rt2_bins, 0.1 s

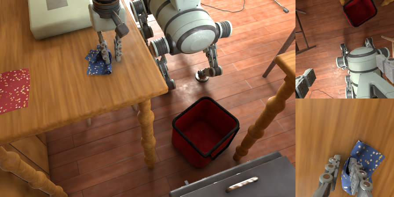R 545 -470 783, 0 -9 -100, 0 -100 9, 19. L 403 108 933, 0 0 -100, 0 -100 0, 116. Camera 1061 -516 1276, -55 16 -82, 33 94 -4

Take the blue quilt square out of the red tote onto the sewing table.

0 128 130 132 128 128 128 183 128 128 128 128 128 128 0
